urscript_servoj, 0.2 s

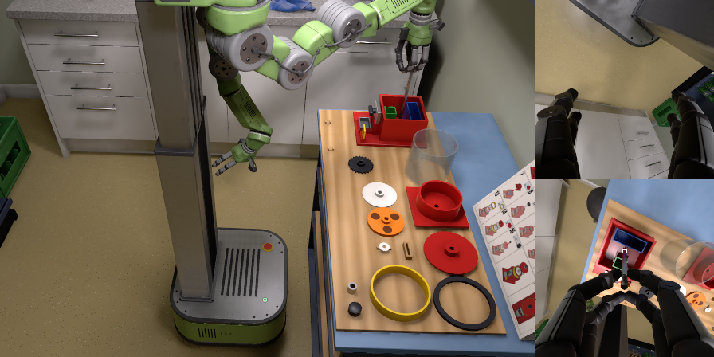R joints -37 51 47 3 44 -126 147, 559 164 1118, 0 0 -100, 42 -91 0, 6, tips 19 -11 147, 18 11 148, -18 6 146, -18 -6 146. L joints -2 -40 35 33 146 66 -153, -2 258 591, -44 24 -87, -80 -55 25, 126, tips 18 74 147, 18 -74 147, -18 -74 147, -18 74 147. Torso joints 809. Base. Camera 177 -1184 1939, -2 71 -70, 100 4 1
servoj([-0.6473, 0.8867, 0.8191, 0.0576, 0.7753, -2.2003, 2.5586]) # right
rq_move(243) # right
set_thumb([0.019, -0.011, 0.147]) # right
set_index([0.018, 0.011, 0.148]) # right
set_middle([-0.018, 0.006, 0.146]) # right
set_ring([-0.018, -0.006, 0.146]) # right
servoj([-0.0329, -0.6897, 0.6042, 0.5751, 2.5523, 1.1498, -2.6696]) # left
rq_move(0) # left
set_thumb([0.018, 0.074, 0.147]) # left
set_index([0.018, -0.074, 0.147]) # left
set_middle([-0.018, -0.074, 0.147]) # left
set_ring([-0.018, 0.074, 0.147]) # left
set_torso([0.809])
set_base([0.000, 0.000, 0.0000])

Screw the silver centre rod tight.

servoj([-0.6364, 0.8732, 0.7884, 0.1281, 0.8029, -2.2448, 2.1832]) # right
rq_move(238) # right
set_thumb([0.019, -0.013, 0.147]) # right
set_index([0.018, 0.013, 0.148]) # right
set_middle([-0.018, 0.008, 0.146]) # right
set_ring([-0.018, -0.009, 0.146]) # right
servoj([-0.0311, -0.6884, 0.6036, 0.5742, 2.5515, 1.1494, -2.6702]) # left
